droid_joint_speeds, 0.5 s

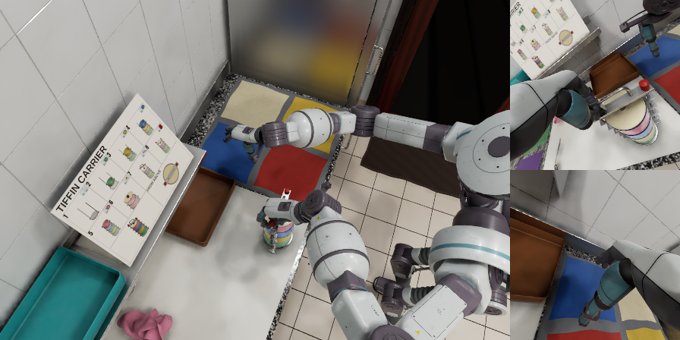R joints 87 19 -52 88 18 -94 60, 899 -54 156, 13 -4 -99, 95 -29 13, 119, tips 21 -14 152, 30 130 154, 6 130 155. L joints -14 126 42 131 65 -62 84, 641 231 261, 5 6 -100, -99 -8 -6, 0, tips 24 -56 149, 31 -64 152, 3 -78 156. Torso joints 447. Base. Camera 496 763 1519, 20 -47 -86, -92 -39 0

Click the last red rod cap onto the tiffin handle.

[0.00, 0.00, 0.00, 0.00, 0.00, 0.00, 0.00, 0.00, 0.000, 0.000, 0.000, 0.000, 0.000, 0.000, 0.000, 0.000, 0.000, -0.01, -0.01, -0.01, 0.00, -0.02, 0.02, -0.01, 1.00, 0.000, 0.000, 0.000, 0.000, 0.000, 0.000, 0.001, -0.002, 0.002, 0.000, 0.000, 0.000, 0.000]
